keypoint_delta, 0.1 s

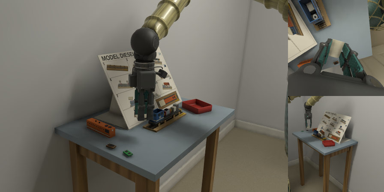R 4 296 760, 0 100 1, 25 0 -97, 33. Camera 395, 0 30 95, 100 -1 0

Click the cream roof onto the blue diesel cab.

R510497521495500489505500510
